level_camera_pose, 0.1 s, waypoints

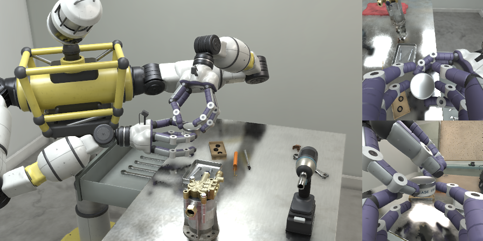R 12 827 1654, 100 7 5, 5 0 -100, 68, tips 29 -47 235, 29 46 234, -29 46 234, -29 -46 234. L 16 757 1639, -23 74 -63, -94 0 34, 41, tips 29 36 232, 29 -30 230, -29 -48 234, -29 47 234. Camera 1045, -1 41 91, 100 3 0
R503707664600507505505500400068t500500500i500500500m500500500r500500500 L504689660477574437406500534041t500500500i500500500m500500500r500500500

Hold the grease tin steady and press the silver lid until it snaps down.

R503707663600507505505500400052t500505498i500491498m500492498r500508498 L504689660477574437406500535051t500505501i500492502m500511498r500489498
